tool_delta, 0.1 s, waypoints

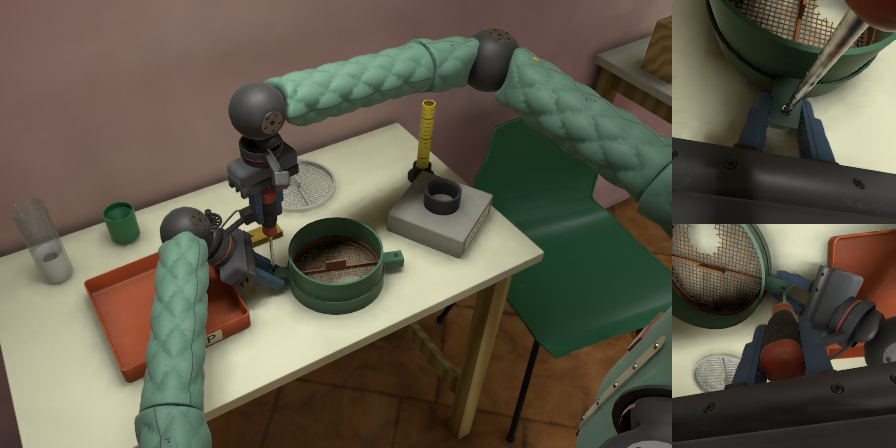R -126 743 826, -1 100 0, -78 -1 -63, 28. L -124 912 825, 69 71 13, 19 0 -98, 26. Camera 940, 0 68 73, 100 1 0

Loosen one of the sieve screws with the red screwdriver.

R500499503501501417472 L500500499500501499474
